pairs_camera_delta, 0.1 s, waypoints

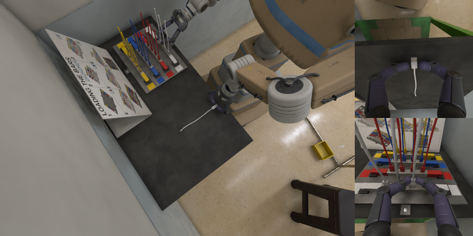R -77 -384 924, -76 59 27, -56 -80 19, 7, tips 0 -13 145, 0 10 146. L 177 -55 895, -19 37 91, 58 79 -20, 19, tips 0 18 130, 0 -17 131. Base. Camera 860, 0 -25 -97

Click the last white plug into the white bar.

R: position x=+0 y=+2 z=+5 rotation rx=-0.2 ry=+0.6 rz=-0.1 grip=-7 thumb thumb_x=+0 thumb_y=+24 thumb_z=-13 index index_x=+0 index_y=-34 index_z=-22 | L: position x=+0 y=+2 z=+6 rotation rx=+0.0 ry=-0.1 rz=+0.1 grip=-1 thumb thumb_x=+0 thumb_y=+0 thumb_z=+0 index index_x=+0 index_y=+0 index_z=+0 | base forward=+0 left=+0 turn_left=-0.1
